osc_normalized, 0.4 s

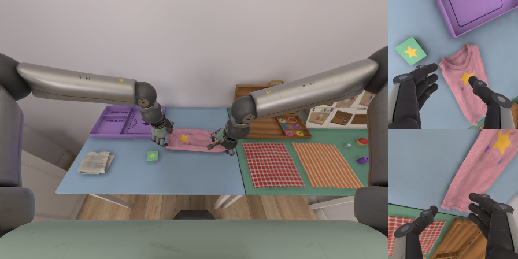R 466 -137 897, 32 1 -95, 81 51 28, 61, tips 0 -40 145, 23 39 146, 0 38 147, -23 38 146. L 519 143 896, 25 -2 -97, 84 -50 23, 61, tips 0 40 145, 23 -38 146, 0 -38 147, -23 -38 147. Base. Head 0 52. Camera 131 0 1443, 62 0 -79, 0 -100 0

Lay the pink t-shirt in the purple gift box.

[0.049, 0.246, -0.001, -0.100, 0.076, 0.303, 0.02, 0.000, 0.000, 0.000, 0.000, 0.000, 0.000, 0.000, 0.000, 0.000, 0.000, 0.000, 0.000, 0.187, -0.026, -0.003, 0.083, 0.144, -0.339, 0.02, 0.000, 0.000, 0.000, 0.000, 0.000, 0.000, 0.000, 0.000, 0.000, 0.000, 0.000, 0.000, 0.000, 0.000, 0.000, 0.000, 0.000]
